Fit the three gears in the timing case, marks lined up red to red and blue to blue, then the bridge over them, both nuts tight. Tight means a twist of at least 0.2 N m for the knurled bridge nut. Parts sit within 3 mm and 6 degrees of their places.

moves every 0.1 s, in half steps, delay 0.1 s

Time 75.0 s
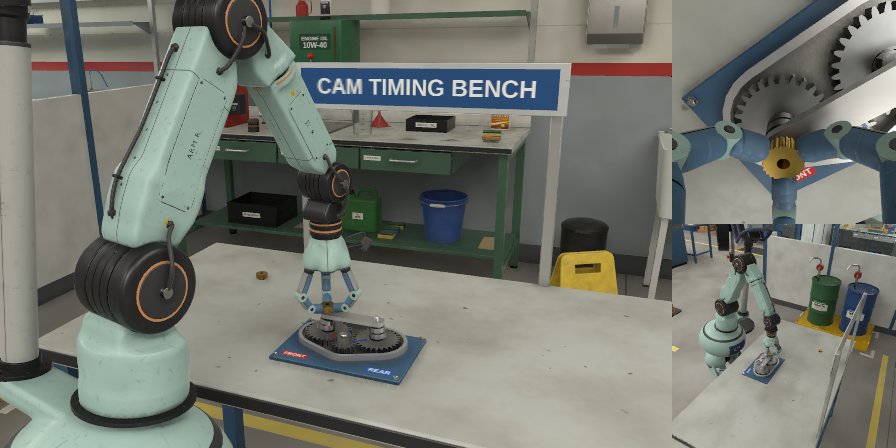C517 R493631528501600501493501400022t500481632i516509632m484509632e457501485

R500498500500564500500
R500498500500522500500
hold
hold
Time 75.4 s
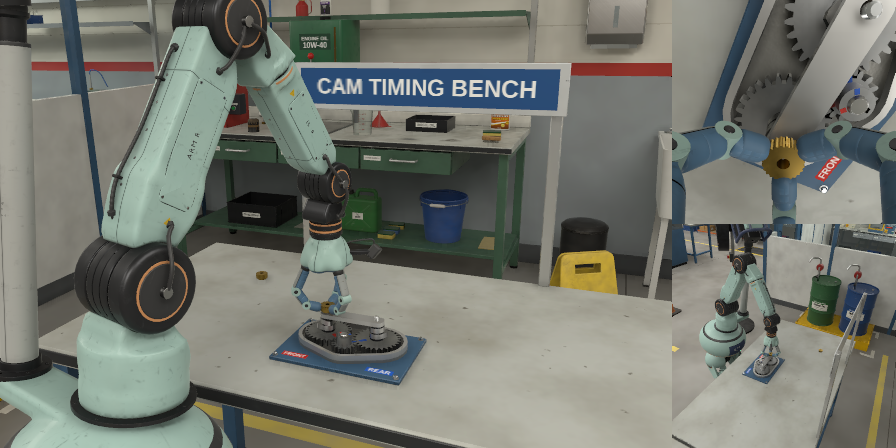C517 R493631528501600501454501411022t500481632i516509632m484509632e457501485

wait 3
R501496501t500511494m514489488
hold
hold
R500496500500498500500t500505497i492496495m508494495
R500496500500494500500t500500499i499500500m501500500
R500498500500482500500t500498500i502501500m498501500
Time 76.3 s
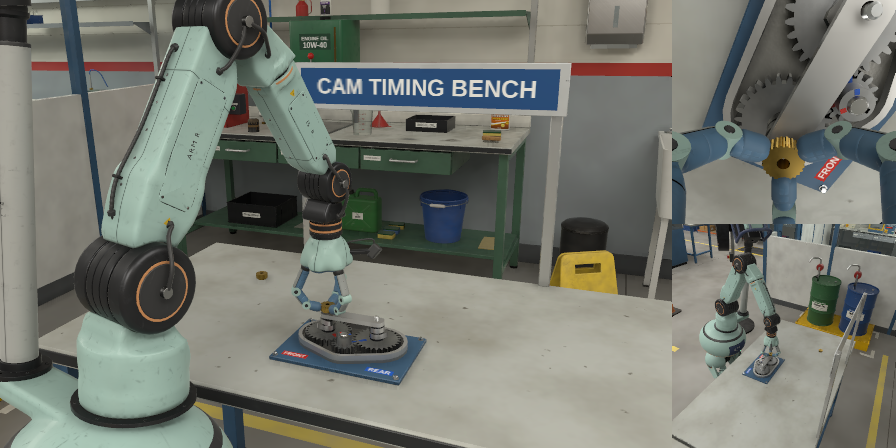C517 R493631528501600501455501411022t500481632i516509632m484509632e457501485

R500498500500464500500t500496500i504502500m497502500
R500498500500432500500t500496500m497502499
R500500500500402500500
R500500500500386500500t500499500
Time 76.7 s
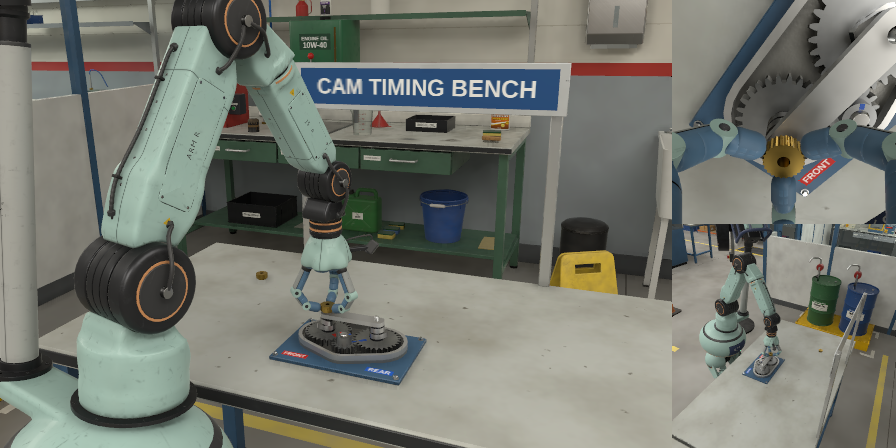C517 R493631528501600501494501400030t500476632i520511632m480511632e457501485

R500500500500384500500i501501500m499501500
R500500500500386500500
R500500500500388500500
R500500500500388500500
